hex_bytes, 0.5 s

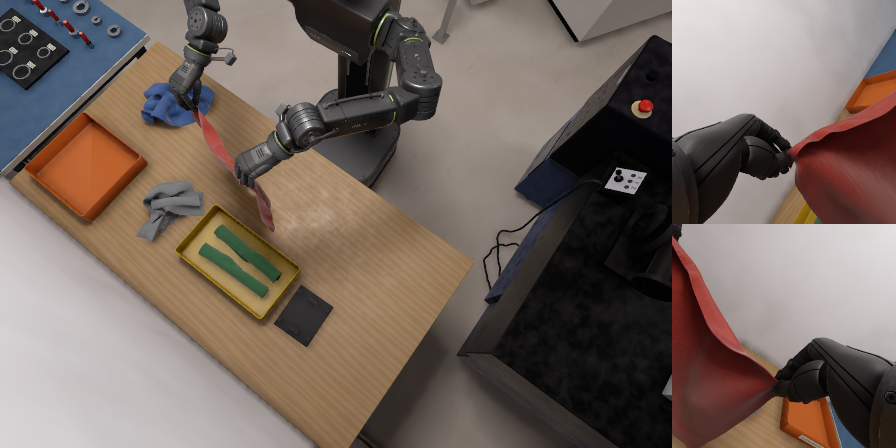R -368 941 591, -9 95 -29, -63 -28 -72, 0, tips 13 36 105, 18 41 105, 4 42 106, -10 38 102, -23 40 91. L -209 892 383, -34 93 -15, 83 37 42, 0, tips 13 -45 100, 19 -51 107, 4 -34 100, -11 -39 102, -23 -40 92. Base. Camera 2095, 0 96 28, 100 0 0

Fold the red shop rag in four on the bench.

7927FF74B7676CF846FFF8008008008008008008008008008008008008008008007DC78597E7C177D72AFFF800800800800800800800800800800800800800800800800800800
